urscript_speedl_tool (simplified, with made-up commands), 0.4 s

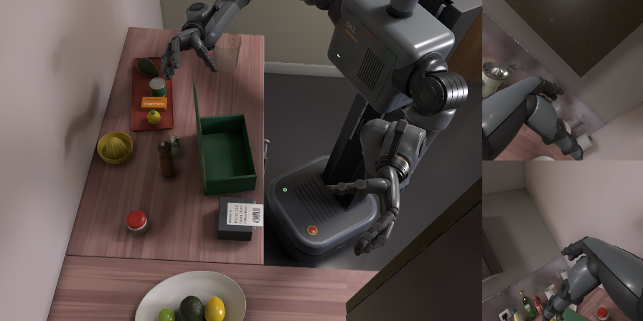R -81 733 751, 39 18 -90, -81 -40 -43, 96, tips 17 -13 122, 29 106 123, 6 107 125, -18 107 121. L 234 683 327, -93 13 -35, -36 -3 93, 96, tips 17 13 122, 29 -106 123, 6 -107 125, -18 -107 121. Base. Camera 1135, 4 84 54, 100 -5 0

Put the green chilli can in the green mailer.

right: speedl(in_tool([-0.004, 0.019, -0.016, -0.10, -0.07, -0.04]), a=5)
right: rq_move(0)
right: set_thumb([0.000, 0.000, 0.000])
right: set_index([0.000, 0.000, 0.000])
right: set_middle([0.000, 0.000, 0.000])
right: set_ring([0.000, 0.000, 0.000])
left: speedl(in_tool([0.000, 0.000, 0.000, 0.00, 0.00, 0.00]), a=5)
left: rq_move(0)
left: set_thumb([0.000, 0.000, 0.000])
left: set_index([0.000, 0.000, 0.000])
left: set_middle([0.000, 0.000, 0.000])
left: set_ring([0.000, 0.000, 0.000])
set_base([0.000, 0.000, 0.002])
